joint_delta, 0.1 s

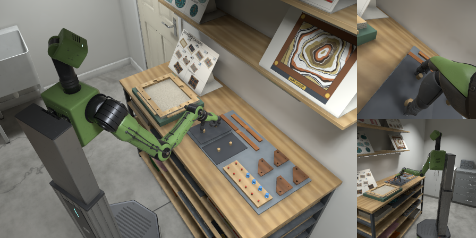R joints 21 15 82 -69 22, 597 -304 47, 0 -1 -100, 92 -39 0, 85, tips 15 -3 124, 25 93 126, 5 101 125, -10 40 60. Torso joints 819. Base. Camera -455 -905 1294, 57 44 -70, 57 -82 -6

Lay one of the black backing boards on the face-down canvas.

R498514547444521485t500511501i499497500m501491501r500500498 B500500500
